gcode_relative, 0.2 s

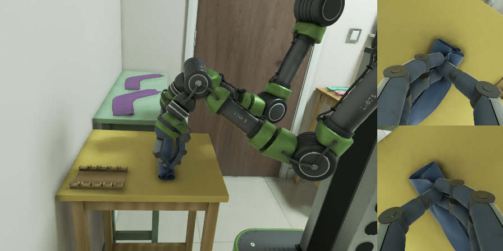R 558 -113 45, 0 0 -100, -91 41 1, 0, tips 0 -6 144, 12 2 147, -12 2 147. L 563 89 45, 0 0 -100, 92 40 0, 0, tips 0 7 146, 12 -4 147, -12 -3 147. Base. Camera 580 752 465, -9 -91 -41, -100 6 8

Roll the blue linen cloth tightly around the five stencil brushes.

T1 G91 G1 X-3.2 Y-0.3 Z-1.2 A0.1 B-0.4 C1.0 S0.0
T1 M100 (thumb) 0.0 -40.7 19.8
T1 M100 (index) 0.0 41.2 16.5
T1 M100 (middle) 0.0 41.5 16.0
T2 G91 G1 X-5.2 Y-0.3 Z-1.0 A0.0 B0.1 C-1.0 S0.0
T2 M100 (thumb) 0.0 42.0 20.0
T2 M100 (index) 0.0 -39.3 14.2
T2 M100 (middle) 0.0 -40.0 15.0
